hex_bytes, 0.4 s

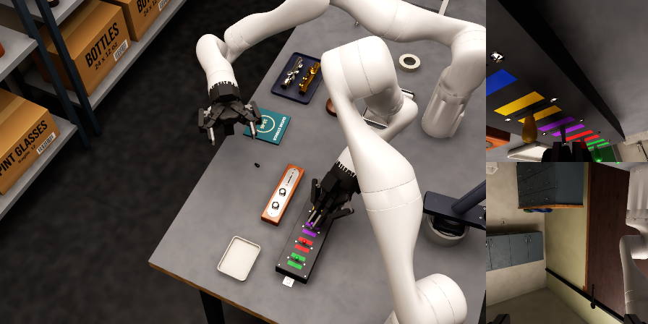R -45 911 701, 17 -8 -98, 99 0 17, 85. L 154 1071 576, -50 72 -48, 57 -15 -81, 8. Camera 1143, -2 82 57, 100 2 0

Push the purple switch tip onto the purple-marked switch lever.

8007FF80180080080000D8207FA831800800800FFF
